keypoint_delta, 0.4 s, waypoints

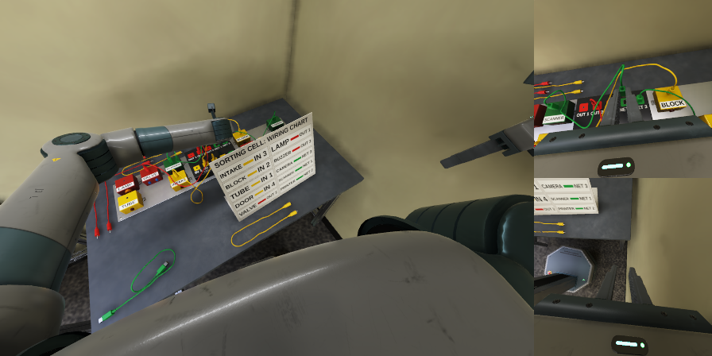R 492 378 285, -10 97 23, 92 0 40, 28. L -249 598 602, -37 69 62, 86 0 51, 13. Base. Head -19 58. Camera 1524, 0 85 52, 100 0 0

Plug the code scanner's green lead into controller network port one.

R499499499 L502517503489498495511498509 B500500499
